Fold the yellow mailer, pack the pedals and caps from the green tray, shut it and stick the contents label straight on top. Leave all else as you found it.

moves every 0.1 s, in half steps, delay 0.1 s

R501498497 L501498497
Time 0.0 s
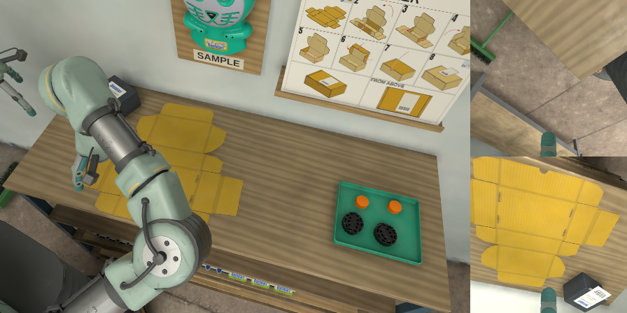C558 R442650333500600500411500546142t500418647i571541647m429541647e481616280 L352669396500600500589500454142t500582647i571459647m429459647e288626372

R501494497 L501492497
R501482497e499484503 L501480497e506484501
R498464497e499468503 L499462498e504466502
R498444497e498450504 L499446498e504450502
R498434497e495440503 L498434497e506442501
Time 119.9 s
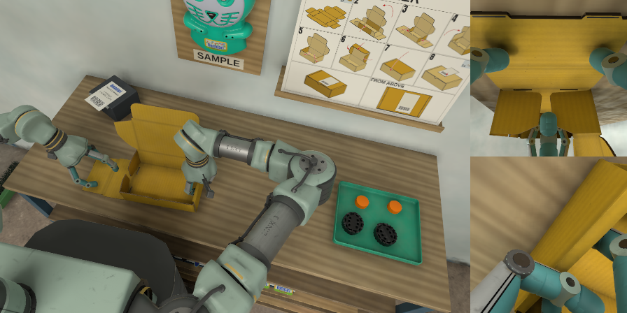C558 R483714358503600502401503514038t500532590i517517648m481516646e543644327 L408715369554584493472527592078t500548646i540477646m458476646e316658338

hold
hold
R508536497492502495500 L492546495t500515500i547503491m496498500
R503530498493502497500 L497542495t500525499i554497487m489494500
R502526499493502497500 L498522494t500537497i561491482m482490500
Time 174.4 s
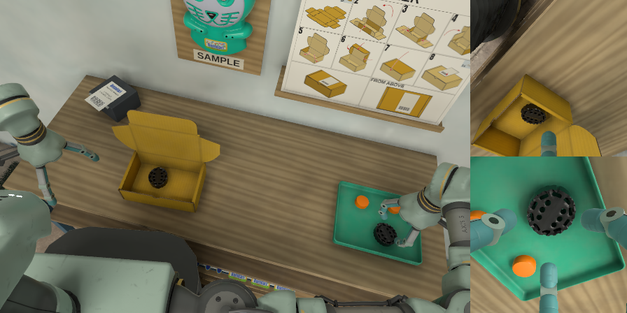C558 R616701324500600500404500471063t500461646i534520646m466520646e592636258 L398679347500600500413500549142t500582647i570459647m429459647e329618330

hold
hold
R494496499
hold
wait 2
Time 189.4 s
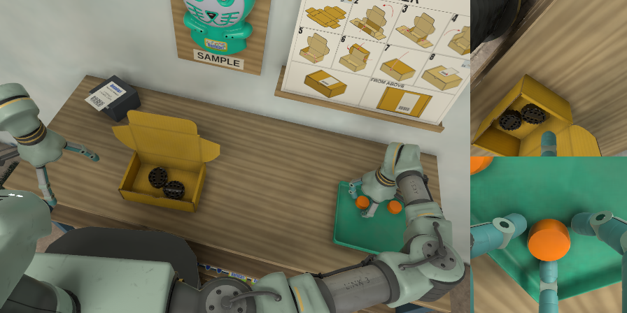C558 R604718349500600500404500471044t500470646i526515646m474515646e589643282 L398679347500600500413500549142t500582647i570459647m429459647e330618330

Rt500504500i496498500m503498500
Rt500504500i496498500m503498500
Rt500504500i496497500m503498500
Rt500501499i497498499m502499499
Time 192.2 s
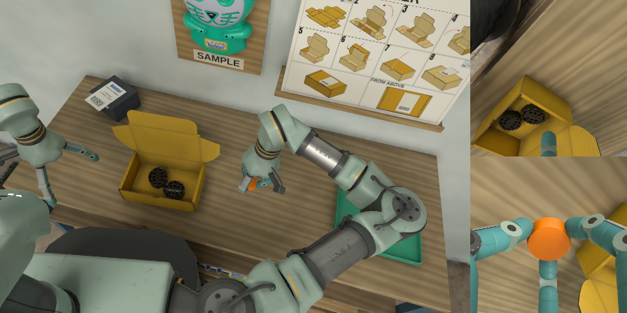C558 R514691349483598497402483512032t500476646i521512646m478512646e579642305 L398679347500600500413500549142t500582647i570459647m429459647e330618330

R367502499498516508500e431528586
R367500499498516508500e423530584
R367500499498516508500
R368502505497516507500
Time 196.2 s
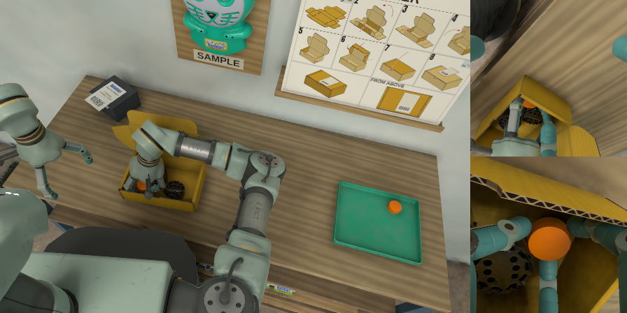C558 R439717358473596497409475534038t500474646i523513646m476513646e523668341 L397679347500600500413500549114t500566647i556468647m444468647e330618330

Rt500498500m500500499 Lt500494500i490506500m510506500
Rm501500500 Lt500493500i490506500m510506500
Lt500492500i490506500m510506500
Lt500492500i490506500m510506500
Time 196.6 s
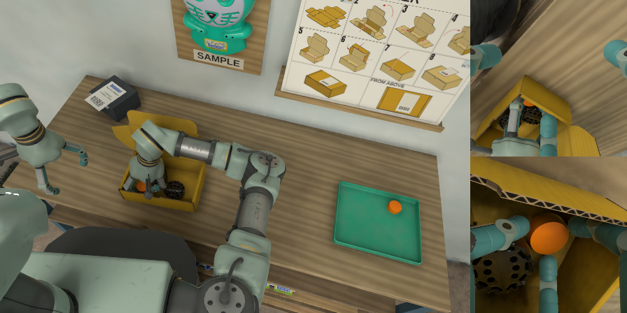C558 R439717358473596497409475534039t500473645i524514646m476514646e523668341 L397679347500600500413500549088t500557647i543475647m457476647e330618330

Lt500492500i490506500m510506500
Lt500492500i489506500m511506500
Lt500490500i489506500m511506500
Rt500499501 Lt500488500i489506500m511506500
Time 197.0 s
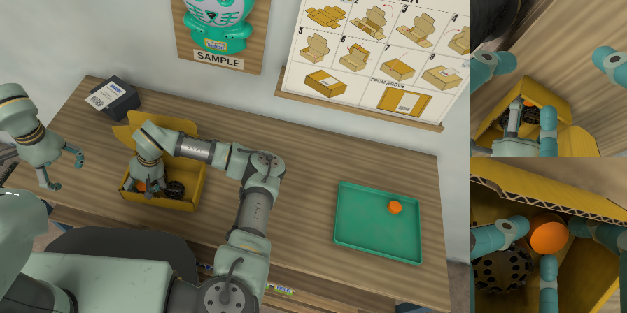C558 R439717358473596497409475534039t500472645i524514646m476514646e523668341 L397679347500600500413500549062t500547647i531482647m470482647e330618330

Lt500488500i495503500m505503500
Lt500488500i495503500m504503500
Lt500488500
Lt500493498i489507496m511506496
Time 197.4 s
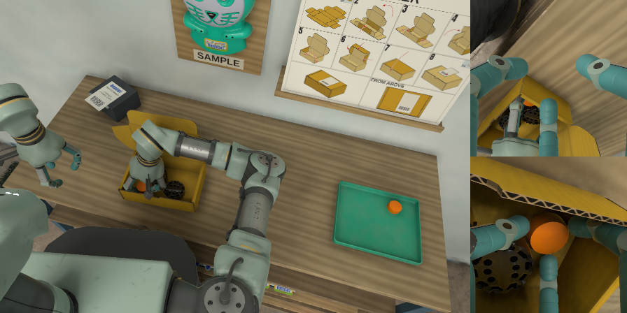C558 R439717358473596497409475534039t500473646i524514646m476514646e523668341 L397679347500600500413500549044t500533647i524486647m475486647e330618330

Lt500497500i499501500m501500500
R501494497 Lt500494498i493504497m507504497
R501472497 Lt500498501i504497502m496498502
R501444497 Li504498501m497498501
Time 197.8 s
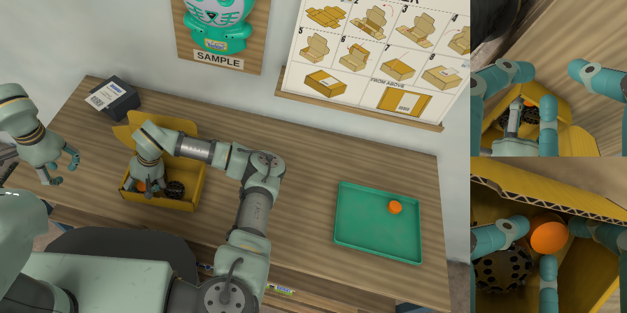C558 R439716358473596497409475534040t500472646i524514646m476514646e523668342 L397679347500600500413500549029t500525645i518490645m481489645e330618330

R502406499i501500500m499500500
R508390495t500499500i502501500m499501500
R545406488m498501500
R587440476t500499500
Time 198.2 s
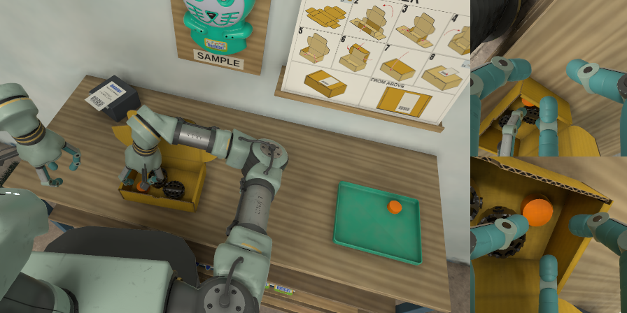C558 R441699358473596498409475533042t500471646i525515646m475514646e524657345 L397679347500600500413500549036t500526647i523487647m478487647e330618330

R621468471t500499500
R631476467
R631478467m500500501
R629478468
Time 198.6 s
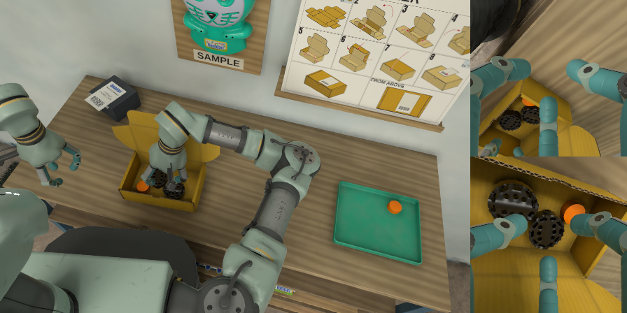C558 R462694353472596498409475534044t500470646i526515646m474515646e544655337 L398679347500600500413500549036t500526647i523487647m477487647e330618330

R629482473501496497500
R631486479501492497500
R631492486501488494500
R632494492501486494500
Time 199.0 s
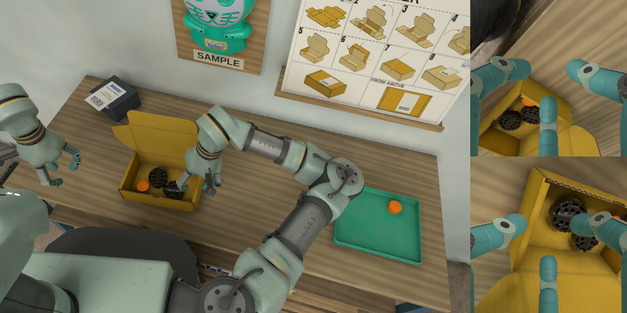C558 R485692349474596498408475530044t500470646i526515646m474515647e564651323 L398679347500600500413500549036t500526647i523487647m477487647e329618330

R632498495502484492500
R632498495502484492500
R632498495502484492500
R632498492502484492500
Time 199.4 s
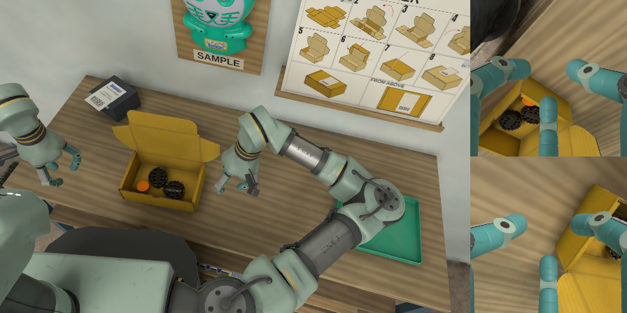C558 R509692349478597496404479521043t500470646i526515646m474515647e577646308 L398679347500600500413500549036t500526647i523487647m477487647e330618330

R633498494505482492500
R632496495505482492500
R632498495505482492500
R630496496502484492500
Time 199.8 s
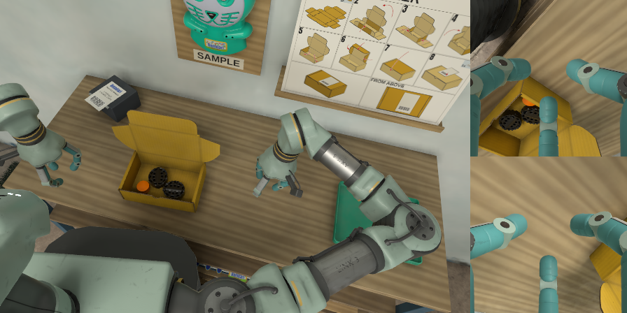C558 R532692348482598497402483510044t500470646i526515646m474515647e585641294 L398679347500600500413500549036t500526647i523487647m477487647e330618330

R632498495502484492500
R630496496502484492500
R632498495504482491500
R631496493504482491500
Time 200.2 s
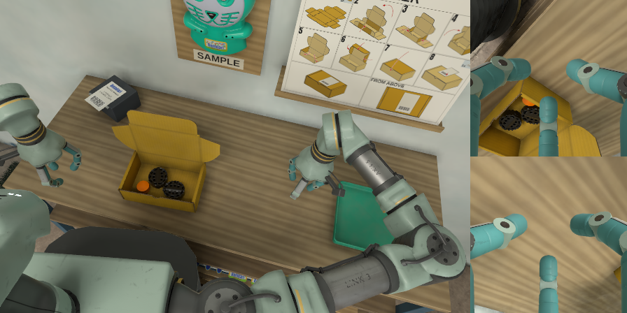C558 R553692348486599496401486501043t500470646i526515646m474515647e588639286 L398679347500600500413500549036t500526647i523487647m477487647e330618330

R631498493504482491500
R631498493505484492500
R630496496505484492500
R632496495504484491500
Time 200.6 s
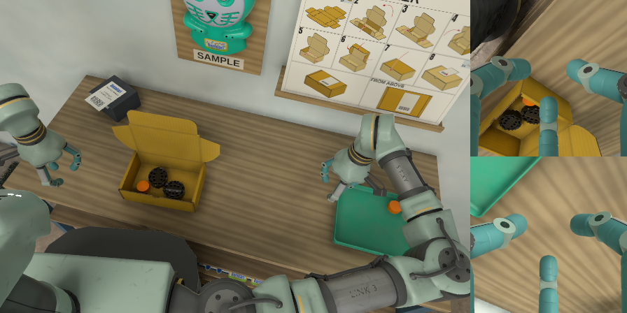C558 R577692347491600497401491491043t500470646i526515646m474515647e590637279 L398679347500600500413500549036t500526647i523487647m477487647e330618330

R629500494504482491500
R629506494502484492500
R627516495503484493500
R624526495503486493500
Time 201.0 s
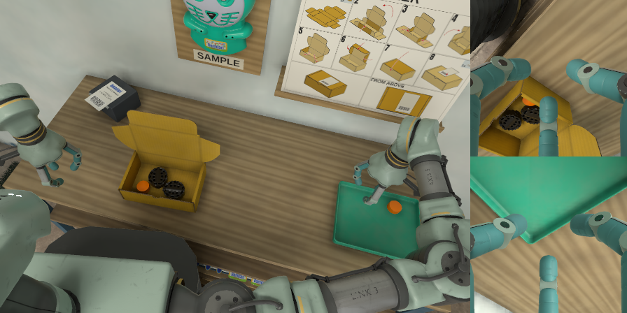C558 R603693346495600498402495480044t500470646i526515646m474515647e590637278 L398679347500600500413500549036t500526647i523487647m477487647e330618330

R623536496503486493500
R617538495502488492500
R591530497503490493500
R559518496
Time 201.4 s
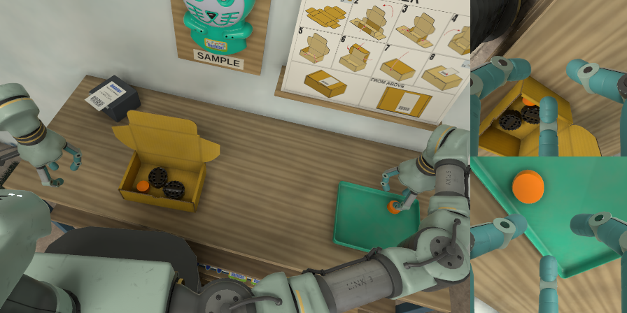C558 R622699346498600499404498473044t500470646i526515646m474515647e589638284 L398679347500600500413500549036t500526647i523487647m477487647e330618330

R526506500
hold
R499496498501500497500
hold
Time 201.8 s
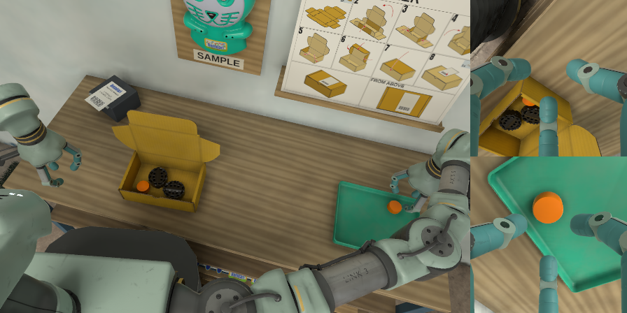C558 R628701346499600500404499471044t500470646i526515646m474515647e587639288 L398679347500600500413500549036t500526647i523487647m477487647e329618330

hold
R502534496t500495500i504502500m496503500
R508568495i505502500m495503500
R507586493
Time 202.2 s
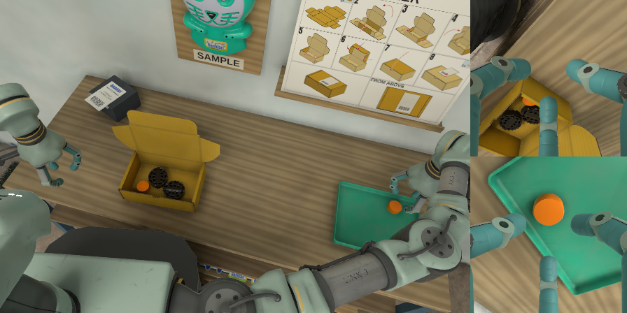C558 R628706346500600500404500471050t500467646i528516646m472516647e587641289 L398679347500600500413500549036t500526647i523487647m477487647e329618330

R502572496m498501500
R498546497
R496526498
R496510498
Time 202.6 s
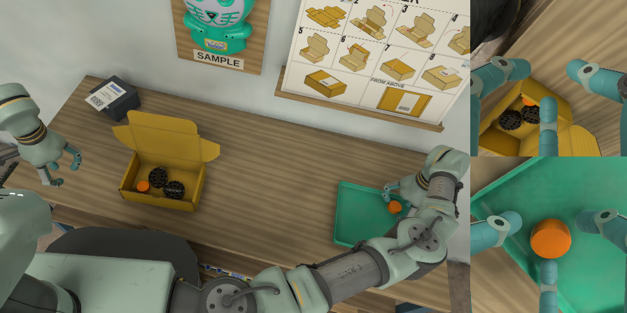C558 R629717345500600500404500471054t500465646i530517646m470517647e586646291 L398679347500600500413500549036t500526647i523487647m477487647e330618330

hold
hold
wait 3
R495496496
hold
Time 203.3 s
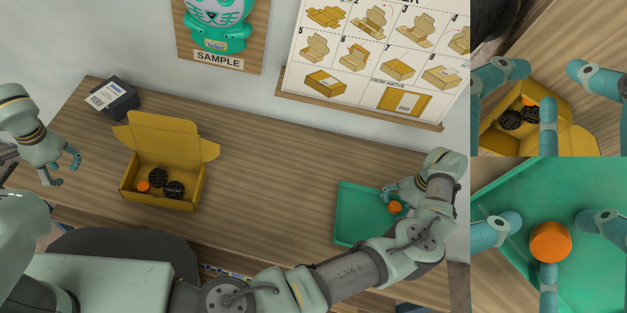C558 R629718345500600500404500471054t500465646i531517646m470517647e586647291 L398679347500600500413500549036t500526647i523487647m477487647e330618330

hold
hold
Rt500504500i497499500m504498499
Ri496498500m505497500
Rt500504500
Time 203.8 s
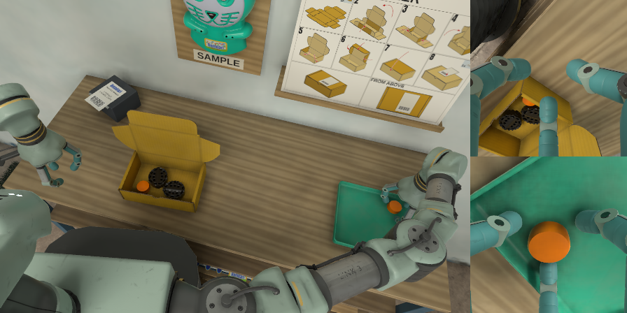C558 R629718345500600500404500471053t500466646i530517646m470517647e586646290 L398679347500600500413500549036t500526647i523487647m477487647e330618330

Rt500504500i496498500m504498500
Rt500504500i496498500m504498500
Rt500504500i496498500m504498500
Rt500504500i496498500m504498500
